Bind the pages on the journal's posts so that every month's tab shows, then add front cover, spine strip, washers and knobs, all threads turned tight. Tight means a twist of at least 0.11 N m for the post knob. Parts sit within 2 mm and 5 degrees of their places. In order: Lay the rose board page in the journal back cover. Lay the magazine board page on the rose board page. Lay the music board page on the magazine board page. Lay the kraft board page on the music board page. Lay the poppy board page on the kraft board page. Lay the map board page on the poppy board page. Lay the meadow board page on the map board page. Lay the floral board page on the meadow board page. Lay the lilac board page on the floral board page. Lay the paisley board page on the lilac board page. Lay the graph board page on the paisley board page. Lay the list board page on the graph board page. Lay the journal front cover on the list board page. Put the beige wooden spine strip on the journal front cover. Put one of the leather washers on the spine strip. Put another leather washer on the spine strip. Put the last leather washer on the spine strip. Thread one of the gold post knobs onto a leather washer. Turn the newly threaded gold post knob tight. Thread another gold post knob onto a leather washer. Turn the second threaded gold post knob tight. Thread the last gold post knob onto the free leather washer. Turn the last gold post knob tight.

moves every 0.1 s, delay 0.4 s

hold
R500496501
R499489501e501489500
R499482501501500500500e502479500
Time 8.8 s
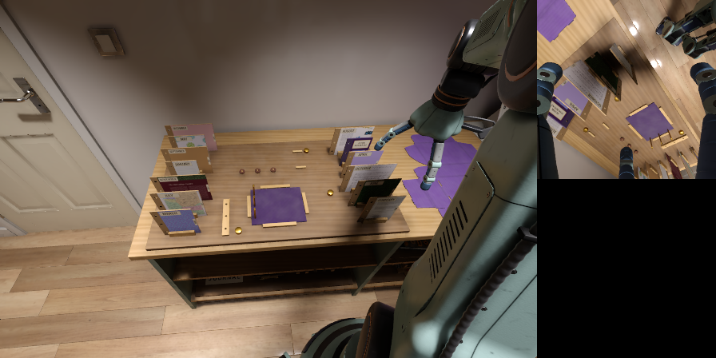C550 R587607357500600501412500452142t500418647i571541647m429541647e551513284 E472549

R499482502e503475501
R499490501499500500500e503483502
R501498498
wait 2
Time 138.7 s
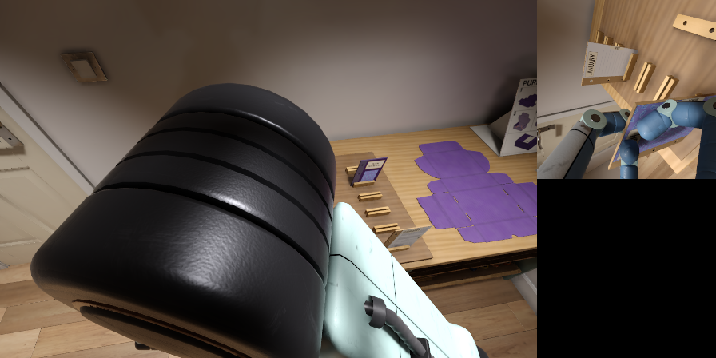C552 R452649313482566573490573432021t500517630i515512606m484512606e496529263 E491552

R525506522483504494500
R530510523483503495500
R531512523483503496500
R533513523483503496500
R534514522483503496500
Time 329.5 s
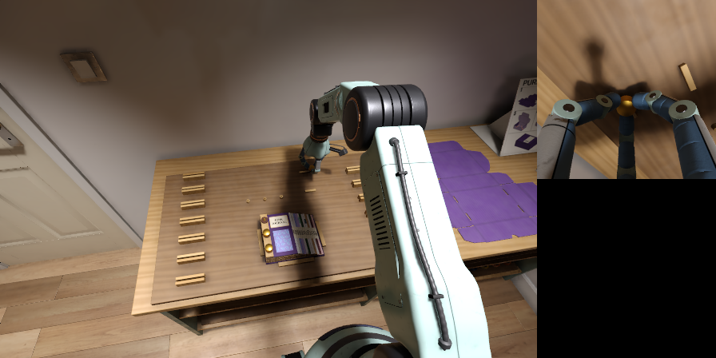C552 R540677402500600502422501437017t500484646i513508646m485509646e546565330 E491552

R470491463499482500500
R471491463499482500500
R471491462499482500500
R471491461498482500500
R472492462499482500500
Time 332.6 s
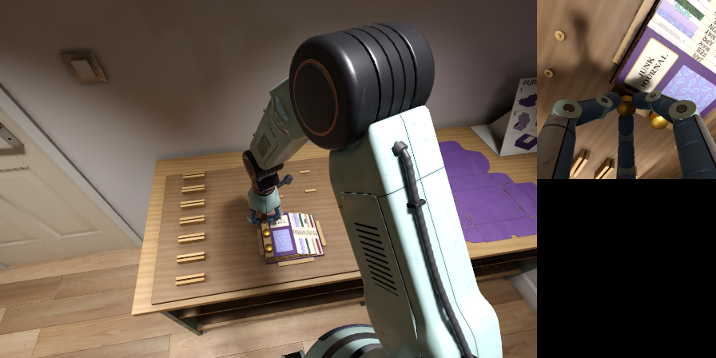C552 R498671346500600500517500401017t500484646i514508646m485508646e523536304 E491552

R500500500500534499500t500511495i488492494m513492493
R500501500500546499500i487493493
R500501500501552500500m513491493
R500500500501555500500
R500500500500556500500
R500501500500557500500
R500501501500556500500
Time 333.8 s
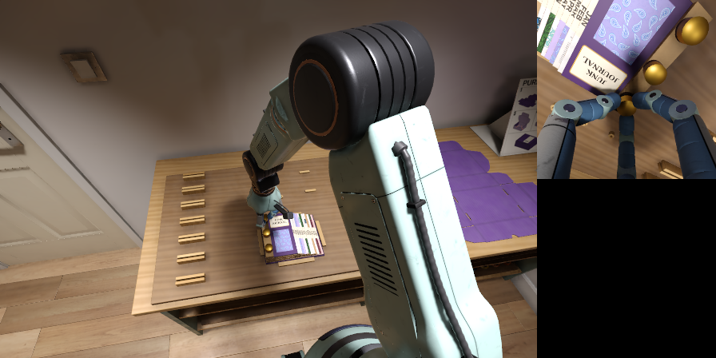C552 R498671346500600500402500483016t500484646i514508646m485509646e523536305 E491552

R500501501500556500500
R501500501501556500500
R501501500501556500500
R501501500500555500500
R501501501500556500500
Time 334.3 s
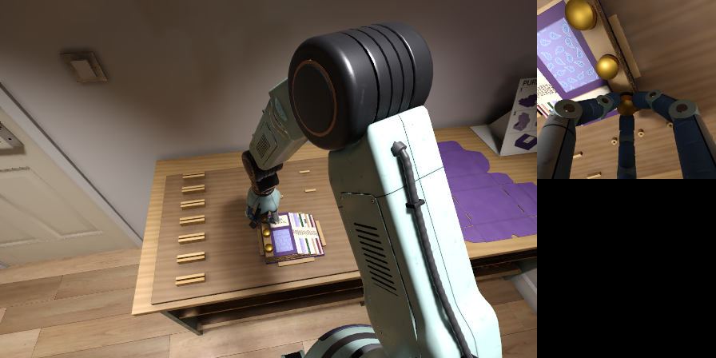C552 R497671346500600500436500577016t500484646i514507646m486509646e522536305 E491552

R501501501500557499500i485494492m511491493
R501501500500557499500
R501501500501556500500
R501501500501556500500
R501501500500557500500
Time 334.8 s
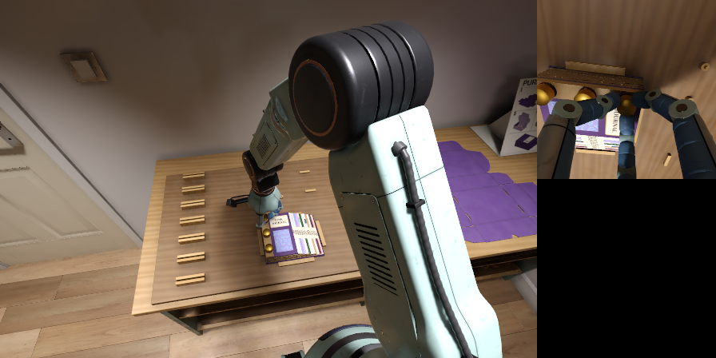C552 R498671346500600500534500594016t500484646i515507646m486508646e523536305 E491552

R501501500500557500500
R501501500500555499500
R501501500500556499500t500512494i487494493
R500501499500555499500i487494494
R500501499501550499500m513491493
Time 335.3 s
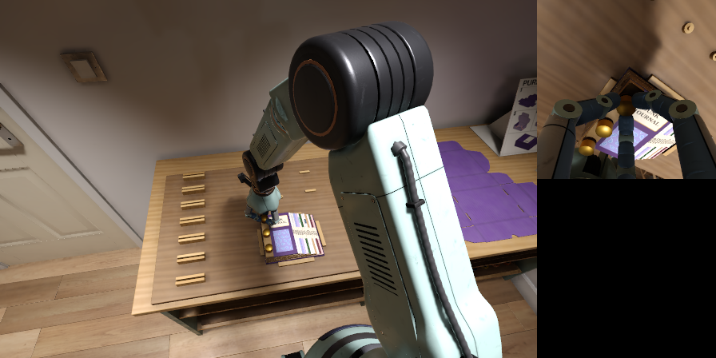C552 R497671346500600500599500517016t500484646i514507645m485508646e523536305 E491552

R500501499501530500500
R500501499500511500500
hold
R500501500
R500501500500499500500t500509496i490495495m510493495
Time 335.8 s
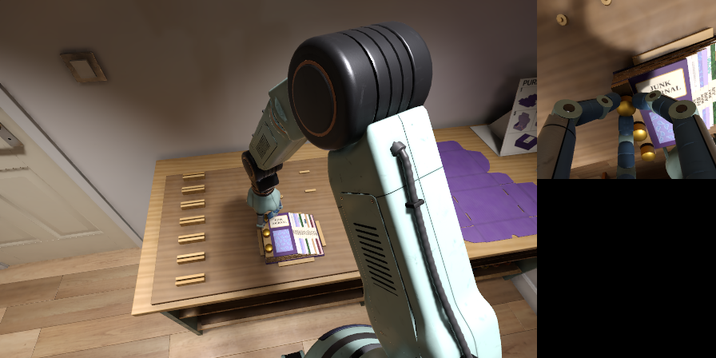C552 R497671346500600500571500430016t500484646i513508646m485508646e522536304 E491552

R500501499500493500500t500503499i497498499m504498499
R500500499500485500500t500499500i501500500m499500500
R500500499500471500500t500497500i503501500m498502500
R499501499499458500500t500497500i503501500m497502500
R499500499499449500500i502501500
R500499500500445501500m499500500
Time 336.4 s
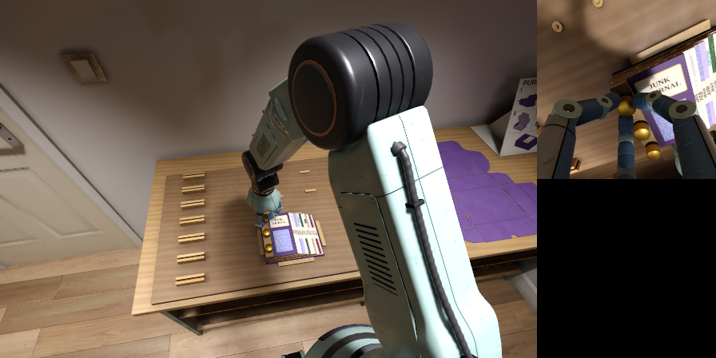C552 R498671346500600500571500429017t500484646i514508646m484508646e522536305 E491552

R500499500500445501500m501500500
R500499500499444500500
R500499500499444500500t500499500i501501500m500501500
R500500500500444500500
R500500500500444501500
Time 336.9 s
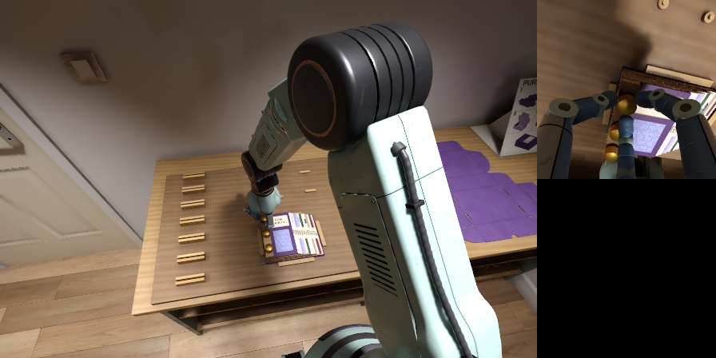C552 R497671346500600500600500498024t500480647i517510646m481510646e522536304 E491552

R500500500499443501500t500499500i501500500
R500500501499444500500
R500500501500444500500
R500500500500444500500
R500500499499443500500
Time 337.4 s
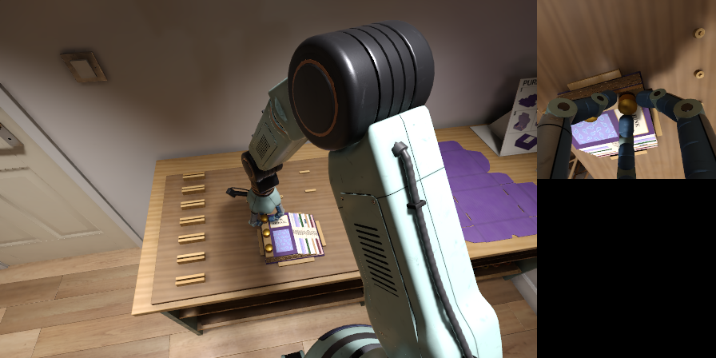C552 R497670346500600500552500585026t500479647i518511646m482510646e522536304 E491552

R500500500499443500500
R500500500500444500500
R500500500500445501500
R500500500499445500500
R500500500499443500500
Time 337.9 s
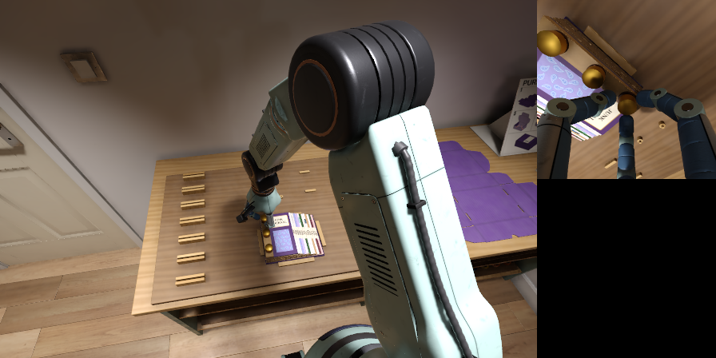C552 R497670346500600500452500588027t500478647i518511646m482511646e522536304 E491552

R500500500500443500500
R500501500500444500500
R500501500499444500500
R500501500499443500500
R500500500500445501500
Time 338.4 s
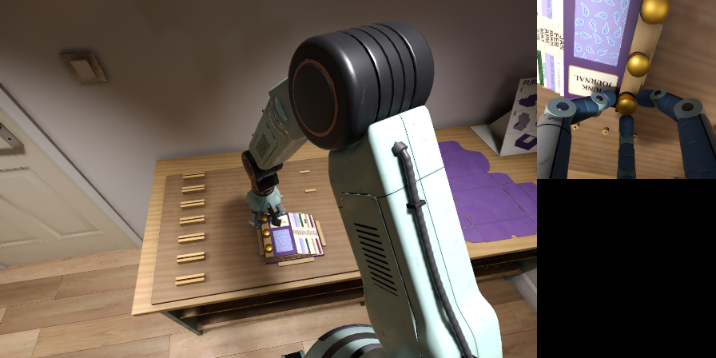C552 R497670346500600500400500502027t500478647i518511646m482511646e522536304 E491552

R500500500500444501500
R500501500500444500500
R500501500500446500500
R500501500499452500500
R500500500500471500500
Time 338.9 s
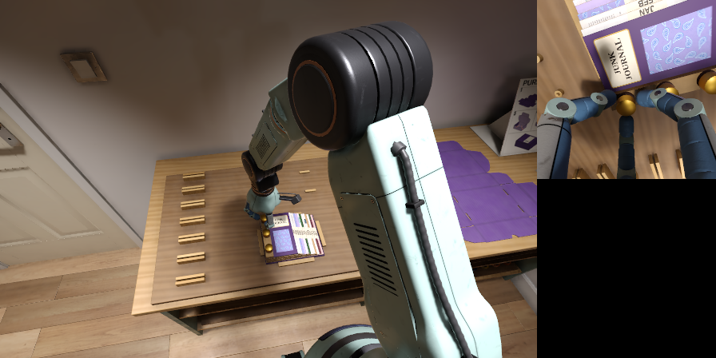C552 R498671346500600500447500415027t500478647i518511646m482511646e522536304 E491552

R500500500500489500500
hold
hold
R500500500500506500500t500505500i496498500m504498500
R500500500500513500500
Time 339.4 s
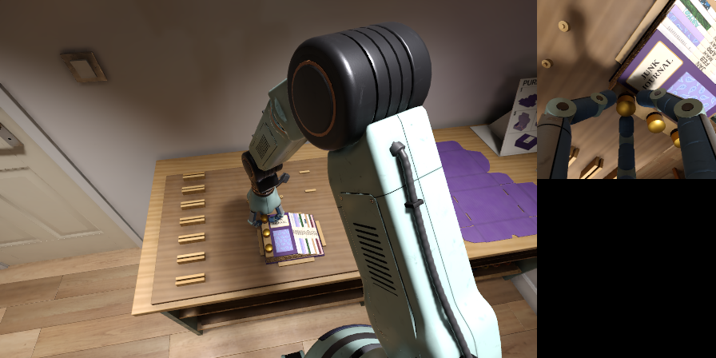C552 R498671346500600500531500405027t500478647i518511646m482511646e522536304 E491552

R500500500500523500500t500505500m504498500
R500500500500534500500t500500499i496498500m504498500
R500500500501545500500t500503499i498499499m502498499
R500500500501552500500t500508497i492496496m507495496
R500500500500554500500t500512495i487493493m512491492
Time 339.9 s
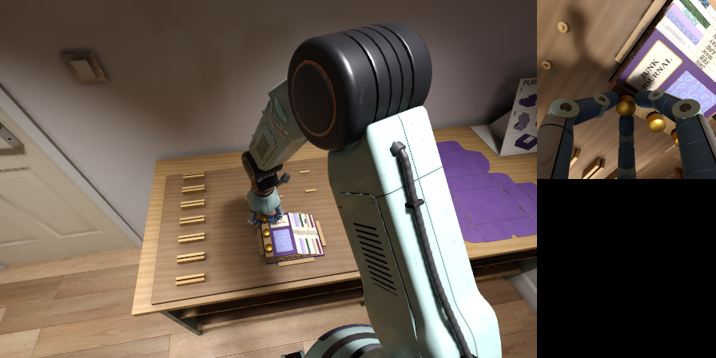C552 R497671346500600500524500403021t500482647i516509646m484509646e522536305 E491552

R500500500500555500500t500512494i486492492m514490491
R500500500500556499500
R500500500500557499500m512489492
R500499500500557500500
R500499500501556500500
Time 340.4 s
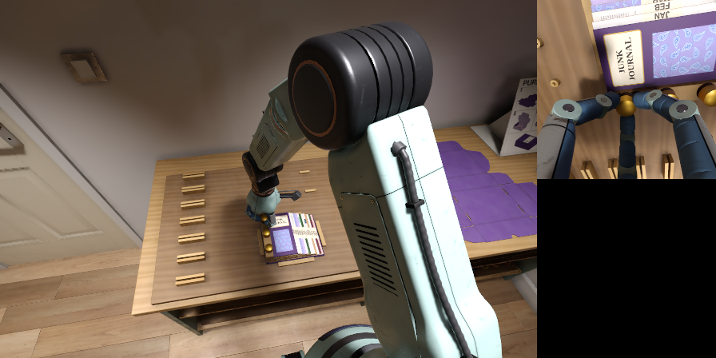C552 R497671346500600500444500417017t500483647i514508646m486509646e522536305 E491552

R501500500501555500500
R500500500500557500500
R500499500500556500500
R501499500500556499500
R501499499500555500500
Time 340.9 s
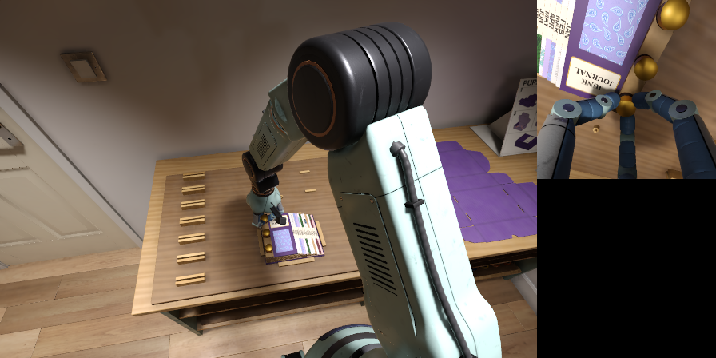C552 R497671346500600500400500506016t500484646i514508646m487509646e522536305 E491552

R500500499500556500500
R500500499500556500500
R500499499500557500500
R500499499501555499500i487493493m511488493
R500500500501556499500
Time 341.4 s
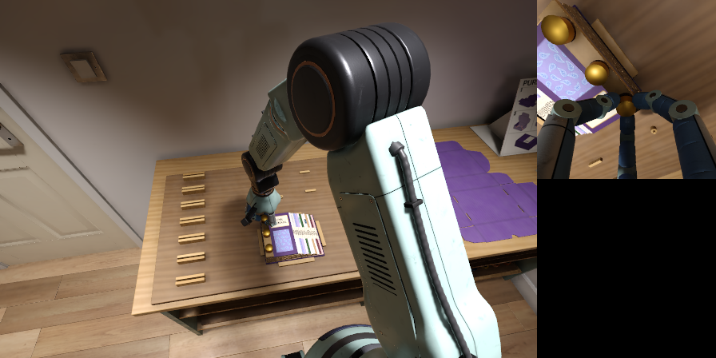C552 R498671346500600500456500590016t500484646i514508646m487509646e522537305 E491552

R500500500500556500500
R500499499500555500500
R500499499501556500500
R500500499501557500500
R500500500501556500500
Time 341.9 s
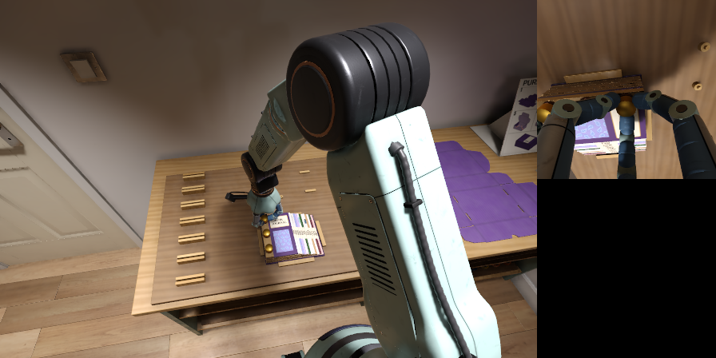C552 R497671346501600500556500583016t500484646i514508646m486508646e522537305 E491552

R500499500500556500500
R500499500500556500500
R500500500500553499500
R499500500501536499500
R499500500501516500500
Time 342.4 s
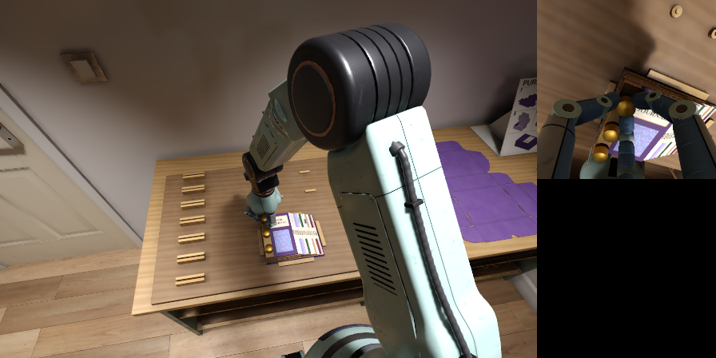C552 R498672346500600500600500494016t500484646i513508646m486508646e522537305 E491552

R500499500500505500500
hold
hold
R499499500500493500500t500509496i490494495m510492494
R499499501500484500500t500503499i497498498m503497498
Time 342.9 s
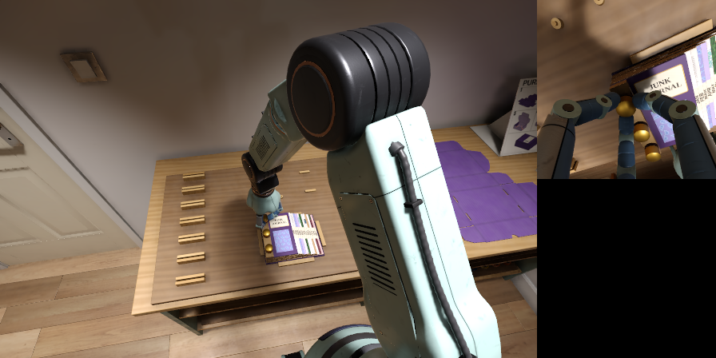C552 R497672346500600500569500428016t500484646i513508646m486508646e522537305 E491552

R499499500500471500500t500499500i501500500m499500500
R499499500500459501500t500497500i503501500m498501500
R499499500500451501500t500496500i503501500m498502500
R500499500500447500500t500498500
R500500500499444500500t500499500m499501500
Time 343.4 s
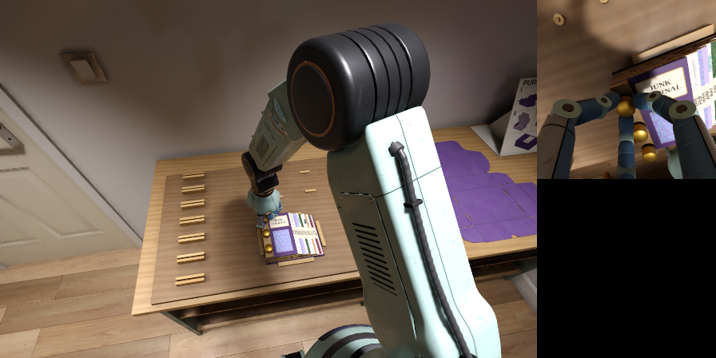C552 R497671346501600500576499435017t500483646i513509646m485508646e522537305 E491552

R500500500499444500500t500499500i502500500
R500500500500445500500i502501500m499500500
R500499500500443501500m499501500
R500500500499444501500
R501500500499445500500
